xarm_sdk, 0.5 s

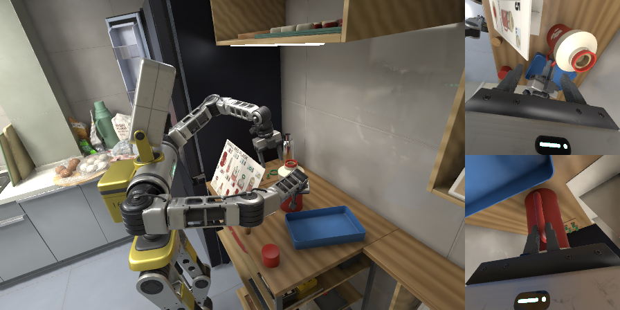R 579 89 962, 12 61 -79, -98 20 0, 14. L 498 129 1122, 15 -6 -99, 95 27 13, 76. Base. Camera 303 -751 1630, 3 89 -46, 99 -9 -12
right.set_servo_cartesian([578.5, 89.1, 962.1, 179.7, 38.1, -101.5])
right.set_gripper_position(104)
left.set_servo_cartesian([498.4, 128.6, 1121.9, 172.6, 5.8, 105.1])
left.set_gripper_position(584)
base.move(0.0, 0.0, 0.0)

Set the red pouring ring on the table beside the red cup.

right.set_servo_cartesian([578.7, 89.1, 962.1, 179.8, 38.1, -101.4])
right.set_gripper_position(8)
left.set_servo_cartesian([587.3, 178.3, 1132.0, 179.9, 14.0, 127.3])
